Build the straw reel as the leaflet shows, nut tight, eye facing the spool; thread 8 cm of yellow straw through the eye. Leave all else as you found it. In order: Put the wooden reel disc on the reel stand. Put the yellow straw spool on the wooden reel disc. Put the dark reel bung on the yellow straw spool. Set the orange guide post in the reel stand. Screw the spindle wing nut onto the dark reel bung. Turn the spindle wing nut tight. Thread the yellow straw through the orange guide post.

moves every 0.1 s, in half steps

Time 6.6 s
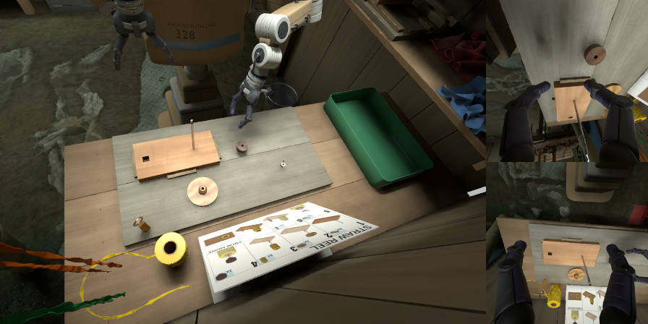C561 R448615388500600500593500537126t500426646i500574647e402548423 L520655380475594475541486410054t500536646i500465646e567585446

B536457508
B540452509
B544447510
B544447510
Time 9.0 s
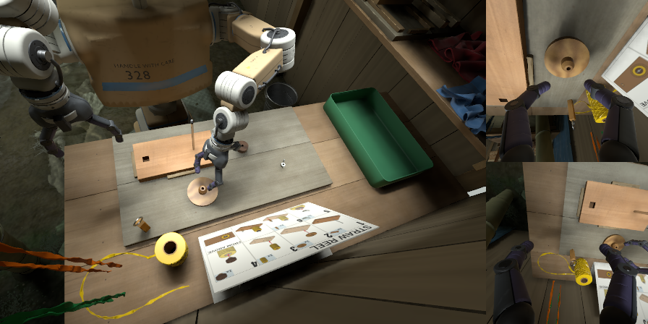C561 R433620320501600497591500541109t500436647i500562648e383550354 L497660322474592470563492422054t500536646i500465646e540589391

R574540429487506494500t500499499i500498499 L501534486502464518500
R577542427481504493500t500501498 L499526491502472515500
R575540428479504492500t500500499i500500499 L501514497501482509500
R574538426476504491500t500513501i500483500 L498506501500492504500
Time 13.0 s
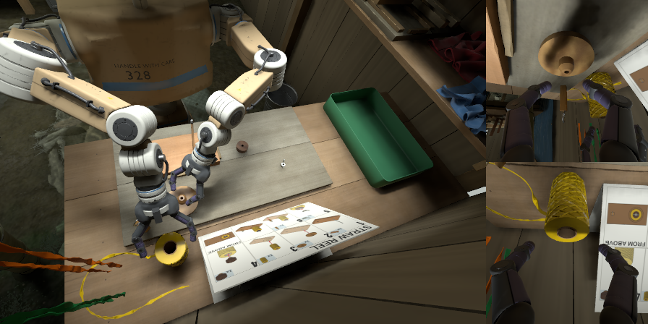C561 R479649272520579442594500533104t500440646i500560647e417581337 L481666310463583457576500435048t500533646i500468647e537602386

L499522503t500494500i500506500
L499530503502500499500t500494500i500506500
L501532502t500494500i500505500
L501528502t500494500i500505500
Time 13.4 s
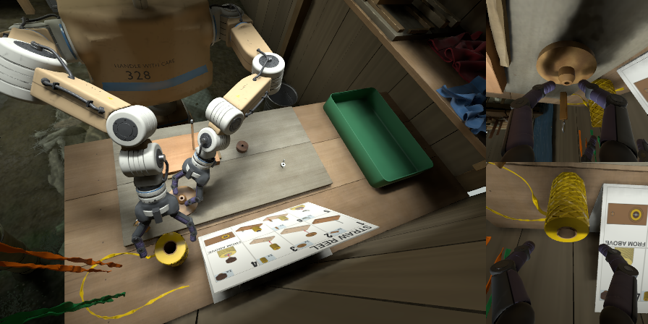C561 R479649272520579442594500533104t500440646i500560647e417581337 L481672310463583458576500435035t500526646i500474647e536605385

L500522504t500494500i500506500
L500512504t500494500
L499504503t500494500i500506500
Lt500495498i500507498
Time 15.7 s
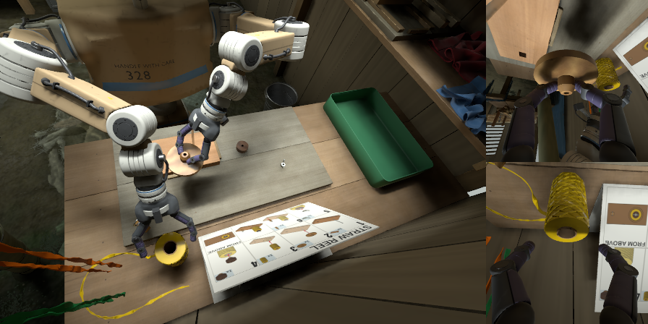C561 R479649272520579442594500533104t500440646i500560647e417582337 L484635331458583463569503427022t500518645i500480646e548583398

L505428584499514498500
L504446591499516498500
L504466591499516498500
L505484584499514498500e535496542
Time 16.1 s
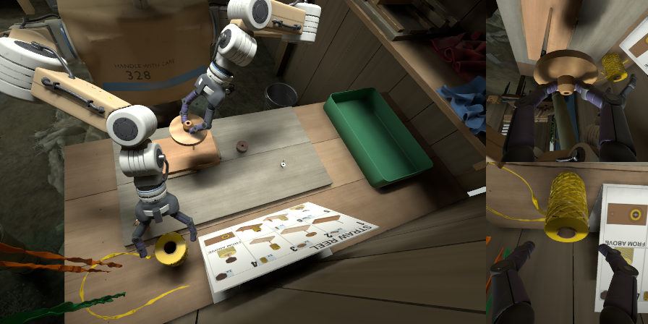C561 R480649272520579442594500533104t500440646i500560647e417582337 L485623348456583465561500421022t500518645i500480646e555578408

L502498564500512500500e528504530
L500504542502508499500e520506518
L498502520
hold
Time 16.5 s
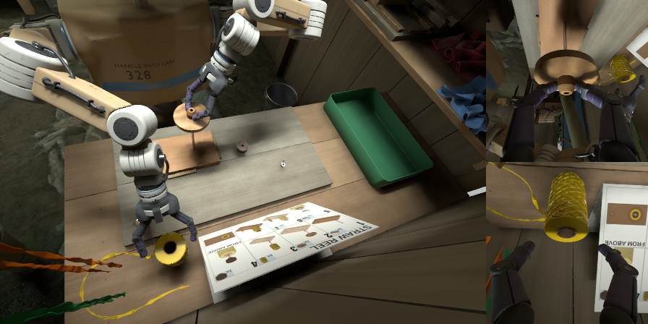C561 R480649272520579442594500533104t500440646i500560647e417582337 L486624358454583468557500418022t500518645i500480646e559579412

L497498502500502500500
hold
hold
hold
L498500501
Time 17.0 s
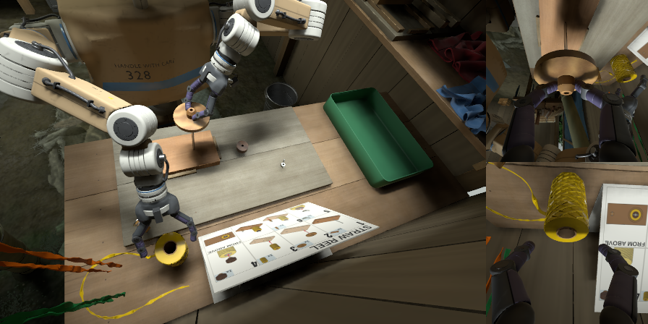C561 R480649272520579442594500533104t500440646i500560647e417582337 L486624358454583468556500417022t500518645i500480646e559579413

L497504499
L497508499501500502500
L496508500
L497508502
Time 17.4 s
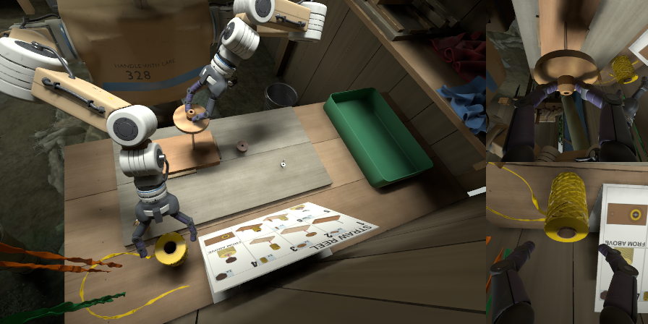C561 R480649272520579442594500533104t500440646i500560647e417582337 L486626357453583469556501417022t500518645i500480646e559580412

L497508502
L499508503
L498506501
hold
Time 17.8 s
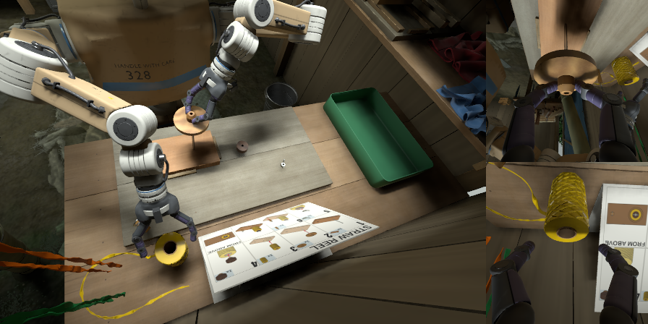C561 R480649272520579442594500533104t500440646i500560647e417582337 L485628357453583469556500417022t500518645i500480646e560581412

hold
hold
R497504502t500509500i500495500 L499508503i500532484
R497514502 L499520503
R495526503t500506500i500495500 L498538501
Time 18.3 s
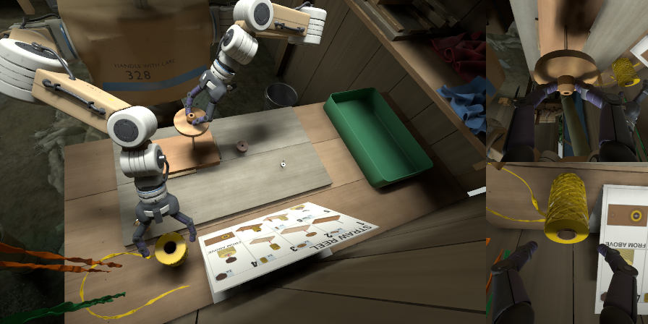C561 R479650272520579442594500533097t500444646i500558647e417582336 L486629357453583469556501417022t500518646i500480646e560583411

R494534501t500501500i500495500 L498554501
R496538500t500499500i500495500 L497568502
R497534502t500501500i500495500 L498574504
R498524504t500502500i500495500 L498578504
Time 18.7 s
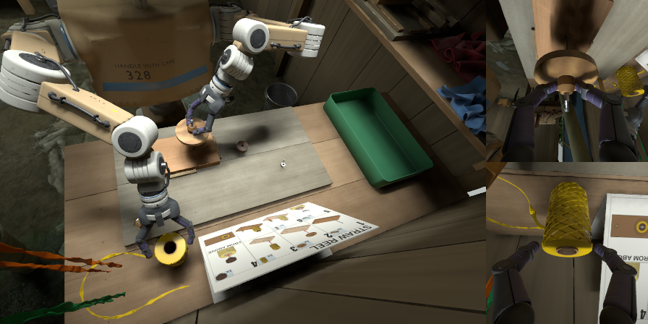C561 R479658272520579442594500533087t500447646i500551647e417586334 L485644357453583469556501417022t500519646i500480646e562591409

R498514504t500504500i500495500 L499580503
Ri500495500 L499578503e505546492
R497500502t500503500i500495500 L499576503
Rt500503500i500495500 L497564502
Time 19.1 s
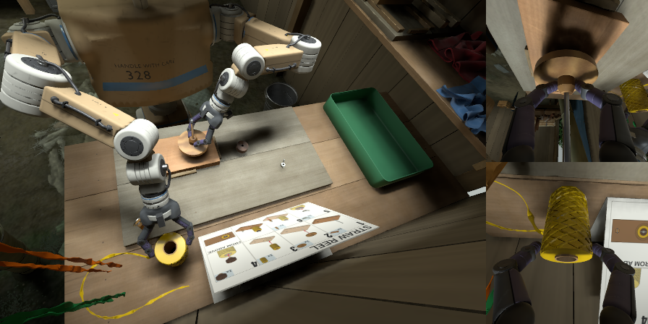C561 R479660272520579442594500533079t500451646i500546646e417587334 L486660357453583469556501417022t500519646i500480646e564601407

Rt500503500i500500501 L497550502
Rt500499500i500499500 L498528501
Rt500507500i500485499 L499512503
Rt500517499i500471496
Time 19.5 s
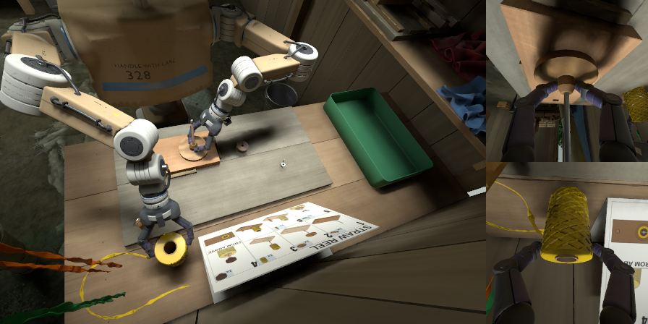C561 R479660272520579442594500533077t500452646i500546647e417587334 L485668357453583469556500417022t500518645i500480646e564606406

Rt500525497i500463492 L498500501
L498500501
Rt500527496i500463491
L498498501
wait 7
R498496501 Li500531485
R498490501 Lt500490496i500516494
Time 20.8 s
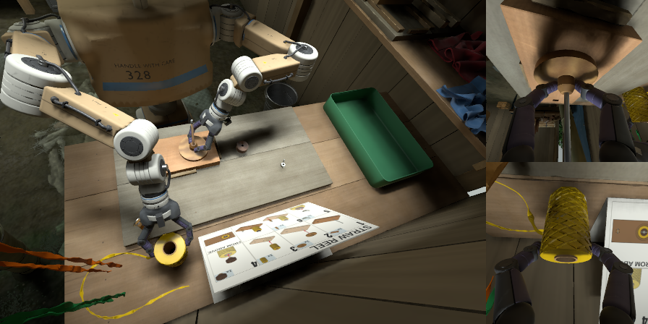C561 R479660272520579442594500533073t500454646i500543647e417588334 L486668357453583469556500417022t500518645i500480646e564606406

R498484501 L499496503t500501500i500500501
R499470503498498501500 L500494504t500502500i500498500
R499460506499496503500 L504488507t500504500i500496500
R501450509500490504500 L516474511502498496500t500512500i500489499
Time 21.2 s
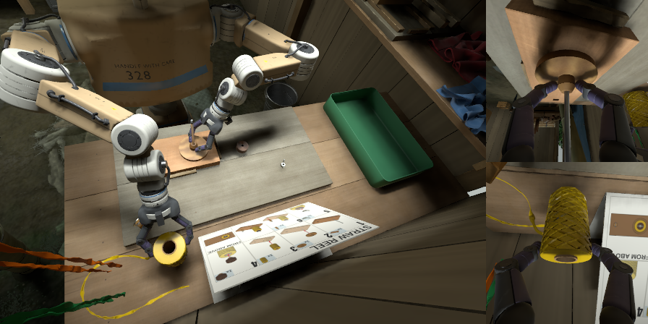C561 R479655272520579442594501535073t500454646i500543647e417585335 L487667358454583469557501418030t500522646i500477647e565606407

R503446512502484508500 L530464514505496492500t500524500i500476500
R503444517505476511500 L550458516509492488500t500520500i500481500
R506448522507470515500 L567462517516488483500i500488500
R507452524507466515500 L582474515519484481500t500503500
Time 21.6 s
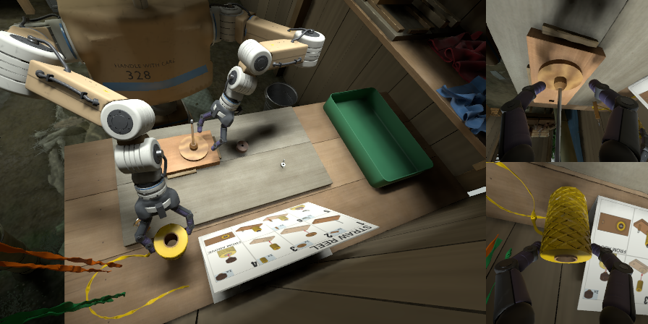C561 R481645275523583449585508551073t500454646i500543647e417579337 L498660361463589472562501422071t500544646i500457647e567598412

R508450528507464515500 L594486515518482480500e506456529
R506450529506464513500 L600500514516482481500e507456534
R506452532506464513500 L597508513515484482500e504462530
R504450533506462513500 L590518513514484484500e506484522
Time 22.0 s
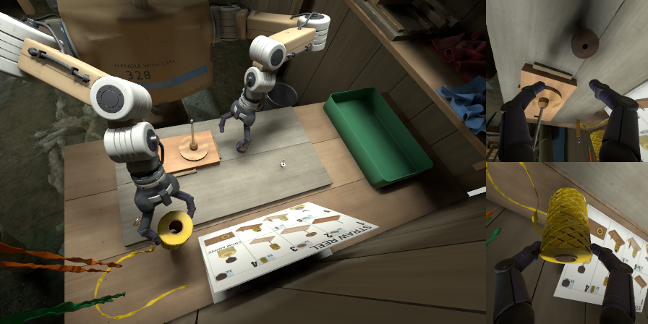C561 R483635282527587460568513573073t500454646i500543647e417574341 L520660364478595479571501430071t500544646i500456647e569590419

R500450535505462511500 L575524510509486488500e507498515
R499450536504464510500 L552524508506490491500e505502509
R498448539505462509500 L531516504503494493500e501502502
R495448541507462507500 L514508503e499500498
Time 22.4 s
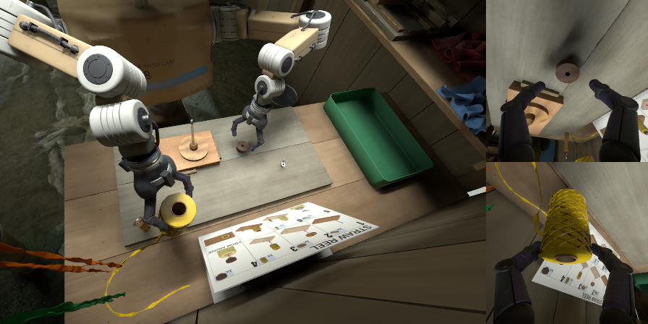C561 R484625289530591470544514588073t500454646i500543647e417569346 L530665365484597482576500435071t500544646i500456647e570589422

R493448542506462506500
R492446545505462504500
R491448546505462504500
R489444547505460504500
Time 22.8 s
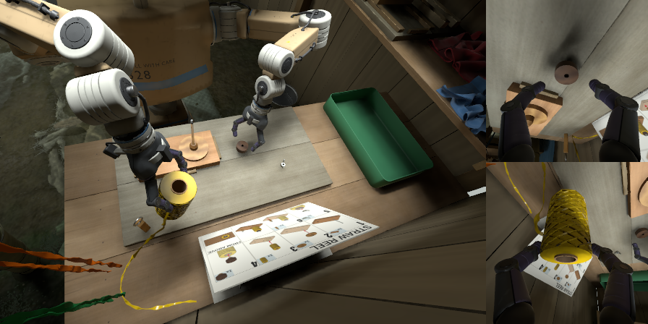C561 R483615298534593483518512598073t500454646i500543647e415563350 L530666365484597482576500435071t500544646i500456647e570589422

R487444551506462501500
R483442553506462499500
R481442556506462499500
R477440561505460497500
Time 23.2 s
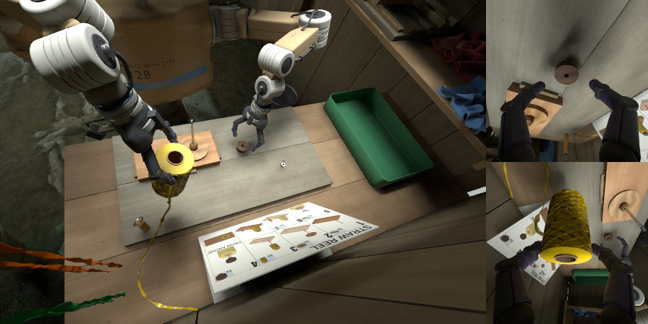C561 R481604310537593496490509599073t500454646i500543647e411558354 L530666365484597482576500435071t500544646i500456647e570589422

R476440564507462496500
R470438570507462493500
R468438574507462493500
R463440581506464491500
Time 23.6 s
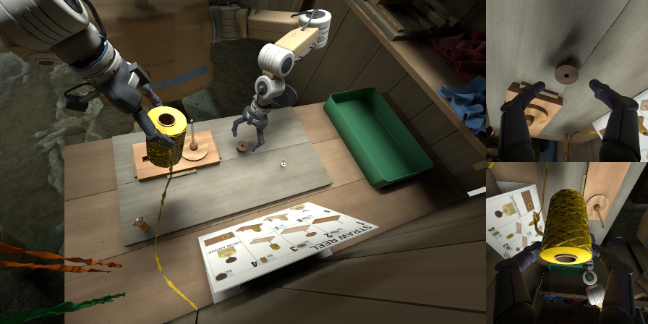C561 R476591325540591510464506593073t500454646i500543647e403551357 L530666365484597482576500435071t500544646i500456647e570589422

R463442589508464490500
R467456591510468489500
R473470594510472489500
R490496591512476488500
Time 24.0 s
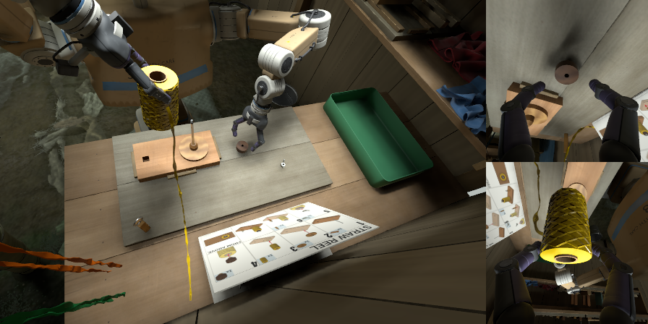C561 R470584344543587524445505583073t500454646i500543647e390547359 L530666365484597482576500435071t500544646i500456647e570589422

R507518580513478490500
R528544560513482490500
R543560544514486492500
R549564526512490493500
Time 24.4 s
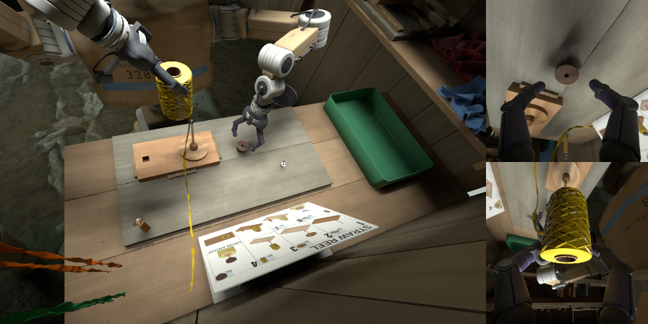C561 R477594355545582536435502576073t500454646i500543647e387553349 L530666365484597482576500435071t500544646i500456647e570589422

R546556514510494494500
R535544507507498496500
R523528502505500497500
R507512500
